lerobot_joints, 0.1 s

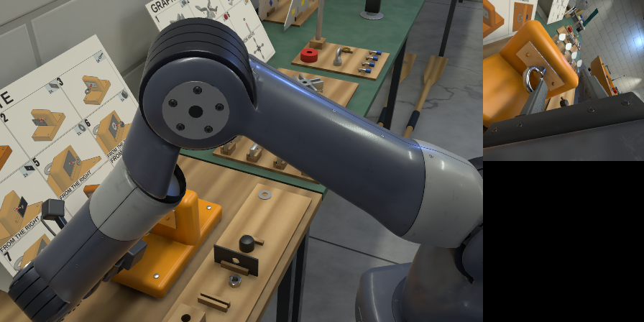R joints 8 66 74 -61 97 73, 447 -251 116, -56 -80 -22, -38 1 92, 60. Torso joints 516. Base. Camera 410 379 666, -14 -79 -59, -98 17 -1
{"j1.pos": 8.1, "j2.pos": 65.6, "j3.pos": 73.8, "j4.pos": -61.3, "j5.pos": 96.6, "j6.pos": 72.7, "grip.pos": 55, "t1.pos": 516.3, "forward.pos": 0.0, "left.pos": 0.0, "turn_left.pos": 0.0}

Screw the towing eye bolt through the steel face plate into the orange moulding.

{"j1.pos": 9.0, "j2.pos": 69.9, "j3.pos": 69.0, "j4.pos": -61.6, "j5.pos": 96.5, "j6.pos": 71.7, "grip.pos": 55, "t1.pos": 516.3, "forward.pos": 0.0, "left.pos": 0.0, "turn_left.pos": 0.0}
